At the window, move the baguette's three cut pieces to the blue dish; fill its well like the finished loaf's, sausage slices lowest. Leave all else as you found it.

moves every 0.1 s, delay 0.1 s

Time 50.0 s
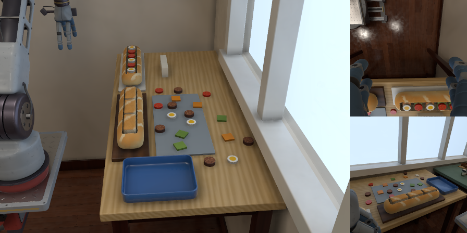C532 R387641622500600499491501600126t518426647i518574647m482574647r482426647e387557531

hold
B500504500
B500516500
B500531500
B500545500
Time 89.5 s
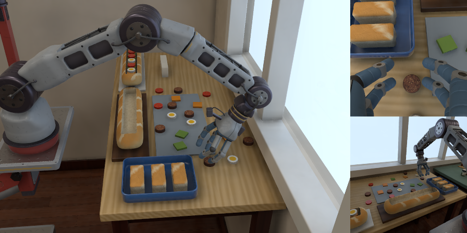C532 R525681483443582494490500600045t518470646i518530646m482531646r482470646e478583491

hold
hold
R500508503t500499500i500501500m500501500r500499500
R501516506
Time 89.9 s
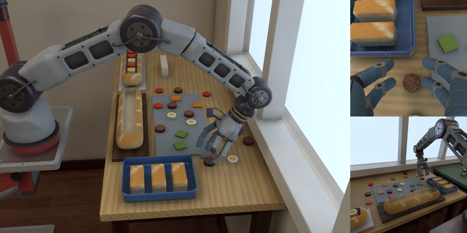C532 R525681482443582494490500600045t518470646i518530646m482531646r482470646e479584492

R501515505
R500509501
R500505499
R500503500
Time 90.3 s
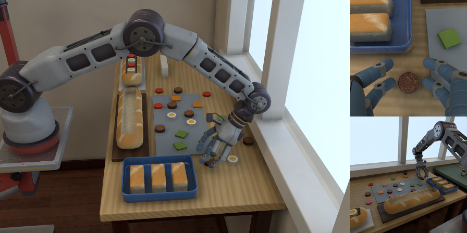C532 R525687484443582494490500600046t518469646i518531646m482531646r482469646e480587492

R500501500
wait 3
Rt500502500i500497500m500497500r500503500
Rt500506500i500493500m500493500r500506500
Rt500509500i500490500m500490500r500510500
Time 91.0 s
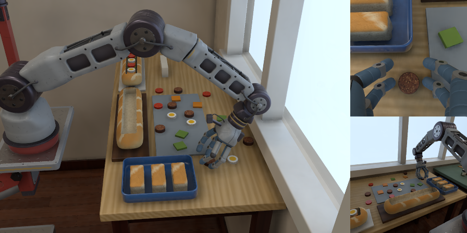C532 R525687484443582494490500600046t518469646i518531646m482531646r482469646e480587492

Rt500511500i500489500m500489500r500511500
Rt500501500i500496499m500496499r500504499
Rt500498500r500502499
hold
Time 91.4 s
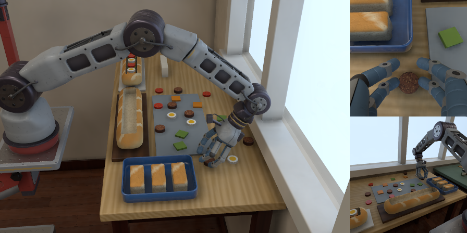C532 R525687484443582494490500600025t518479646i518520646m482524647r482476647e480587492

Rt500499500
hold
hold
R500497500
R500494500
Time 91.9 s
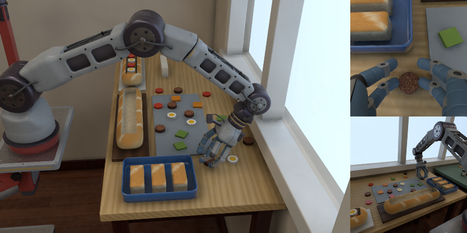C532 R525687484443582494490500600030t518475646i518522645m482524646r482475646e480587492

R496489503501500500500
R489485507
R480480512500500500500
R472479516
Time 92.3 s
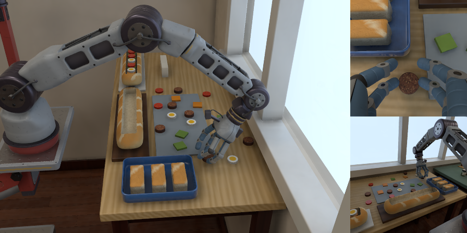C532 R523683485443582495490500600030t518475646i518522645m482524646r482475646e478583493

R465477520
R461477524500500501500
R459477525
R458479526
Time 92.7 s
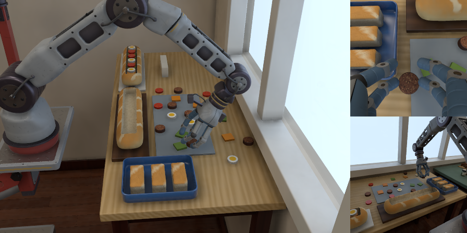C532 R508673494443582494490500599030t518475646i518522645m482524646r482475646e468567498

R458480525
R459482524
R464486521
R471490518
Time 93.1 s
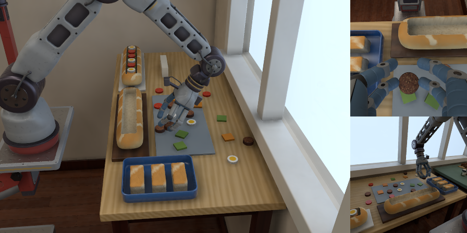C532 R490665505443582494490500599030t518476646i518522645m482524646r482475646e455552503

R479496513
R486500508
R493502504
R497500502
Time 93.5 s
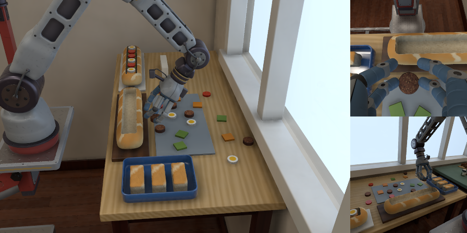C532 R480663511443582494490500599030t518476646i518522645m482524646r482475646e448547506

hold
R500500500
hold
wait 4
R494499500498500500500
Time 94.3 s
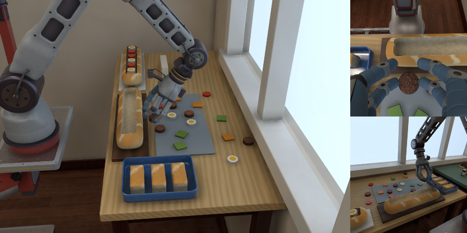C532 R479663511443582494490500600030t518476646i518522645m482524646r482475646e448547506

R488499500496500500500
R480499500493500500500
R474500501490500499500
R466501501488500498500
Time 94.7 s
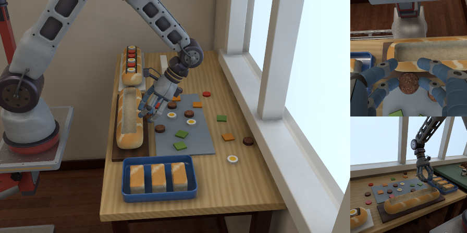C532 R474663511442581490490506599030t518475646i518522645m482524646r482475646e445545507

R462505501487500499500
R468513500489500499500
R479521500492500499500
R490523500
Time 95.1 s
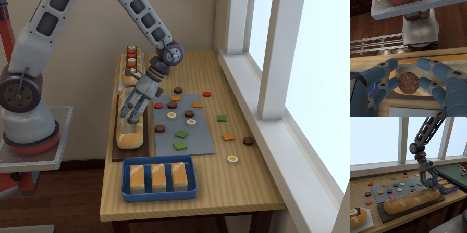C532 R460665511444579475490524597030t518476646i518522645m482524646r482475646e439542512

R497520501
R499513500
R500507500
R501503500
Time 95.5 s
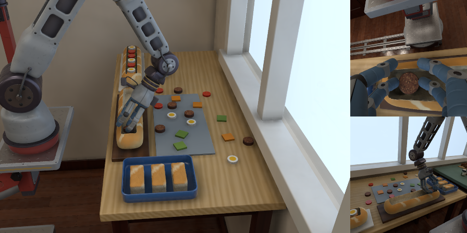C532 R457674511444578472490527596030t518476646i518522645m482524646r482475646e443545515

hold
R500500500
hold
hold
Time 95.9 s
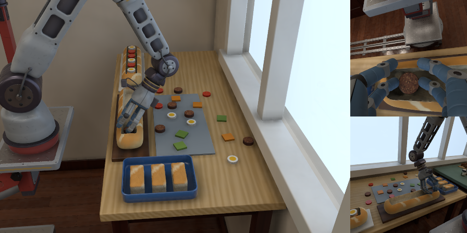C532 R457674511445579472490527596030t518476646i518522645m482524646r482475646e444545515

hold
Rt500499500i500501501m500499500r500501500
Rt500498500i500504501m500502500r500498500
Rt500496500i500507501m500504500r500496500
Rm500504500
hold
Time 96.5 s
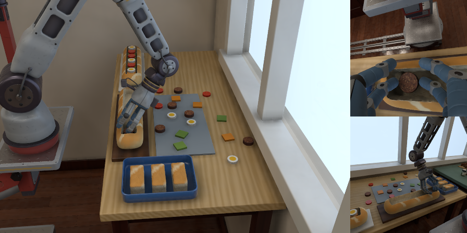C532 R457674511445579472490527596037t518473646i518526646m482527646r482473646e444545515

hold
R500497500499500500500
R500492500
R500484500
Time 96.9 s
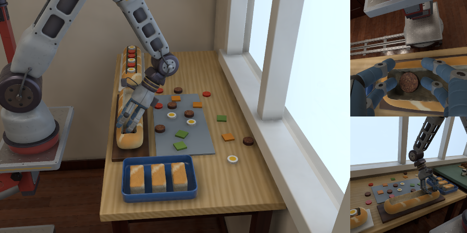C532 R457674511445578472490528596041t518471646i518528646m482528646r482472646e444545515

R501477501
R510480509502498501500
R522487518504494501500
R532495526505490501500
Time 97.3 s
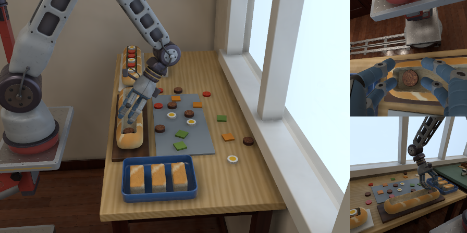C532 R460665514445579472488526596041t518471646i518528646m482528646r482472646e439542514

R537500530505489501500
R539505531505489501500
R539507531506489501500
R539509531506489502500
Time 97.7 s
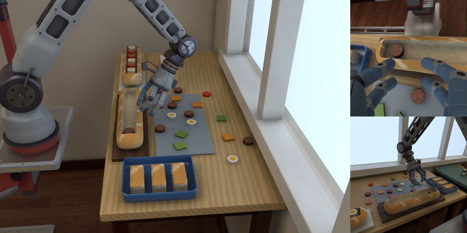C532 R476666526449580470472518594041t518471646i518528646m482528646r482472646e445548521

R538510531506489502500
R538512531506489502500
R538513530505489502500
R537514529505490502500
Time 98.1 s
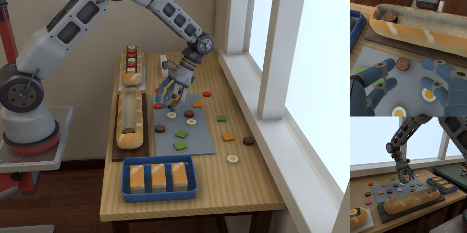C532 R494670540451581468456508589041t518471646i518528646m482528646r482472646e455560529

R534515527505491501500
R528516523504492501500
R522516518503493501500
R515514511502496501500
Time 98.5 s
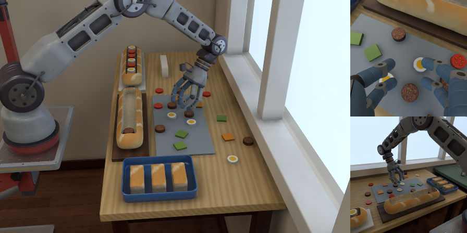C532 R507677551453582467444502583041t518471646i518528646m482528646r482472646e464574536

R508512506501498500500
R503507503501499500500
R501502501
hold
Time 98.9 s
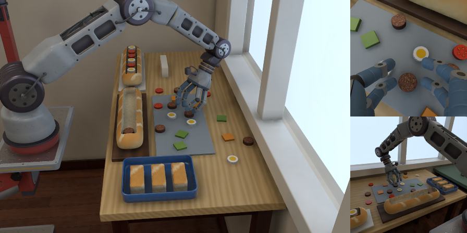C532 R511681553453582467442500581041t518471646i518528646m482528646r482472646e468581539

hold
R500506499t500498500i500502500m500502500r500498500
R501511498t500497500i500503500m500503500r500497500
R501512498
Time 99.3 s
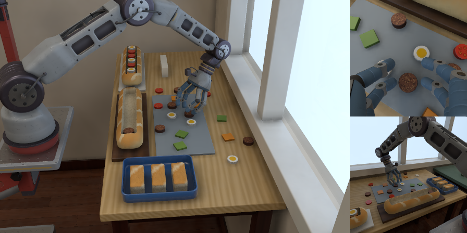C532 R511683553453582467442500581043t518471646i518529646m482529646r482471646e468582539

R500509499
R500505500
hold
hold
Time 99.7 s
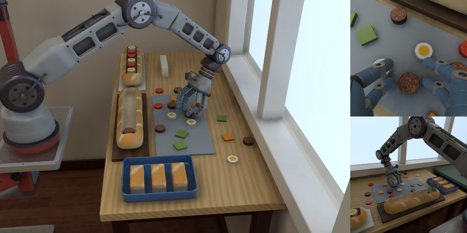C532 R511686553453582467442500581047t518469646i518531646m482531646r482469646e469584539

Rt500501500i500498500m500499500r500501500
Rt500504500i500495500m500495500r500505500
Rt500508500i500492500m500492500r500508500
Rt500510500i500489500m500489500r500511500
Rt500501500i500498500m500499500r500502500
Rt500501500i500497499m500497499r500503499
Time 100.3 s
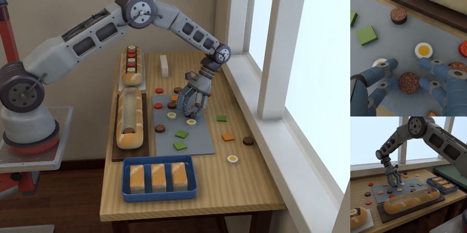C532 R511686553453582467442500581029t518477646i518523647m482525647r482476647e469584539

Rt500499500m500498499
Rt500503500i500496499m500495499r500505499
hold
Ri500498500
R500497500
